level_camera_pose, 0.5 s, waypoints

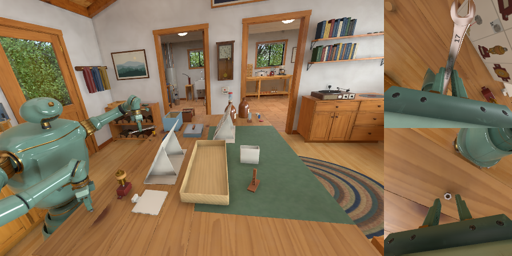R -550 589 599, -1 100 0, -51 0 86, 33. L -415 400 1097, 0 100 0, 52 0 -85, 16. Base. Camera 630, -3 36 93, 100 8 0
R363647400499600500449500586033 L396600524500600500552500415016 B500500500

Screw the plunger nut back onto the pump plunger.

R363654399500600500448500586033 L396600524501600500552500415000
